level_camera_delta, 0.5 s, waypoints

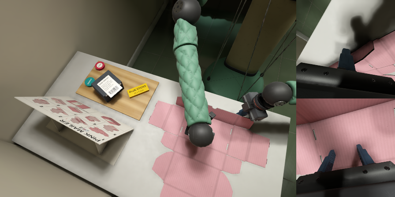R 154 854 246, 14 94 31, 92 0 -40, 60. L 342 829 316, -31 95 0, 13 4 -99, 0. Base. Camera 1671, -8 89 45, 100 9 0

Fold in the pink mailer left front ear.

R502510503501500500501 L529506449527476502500 B500500500
